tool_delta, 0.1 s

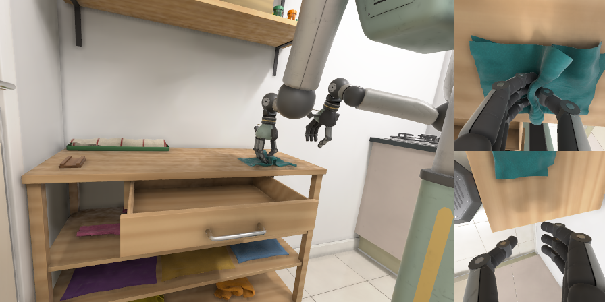R 401 107 976, -10 94 32, -32 -33 89, 40, tips 0 -30 145, 23 28 146, 0 28 146, -23 28 146. L 173 196 925, -1 100 0, 94 1 34, 1, tips 0 15 145, 23 3 145, 0 -4 147, -23 1 145. Base. Camera 1014, 2 19 98, 100 -8 0

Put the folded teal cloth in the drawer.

R500500500500500500501t500500500i500500500m500501500r500500500 L500500500500500500499t500487495i500503498m500509496r500503499 B500500500
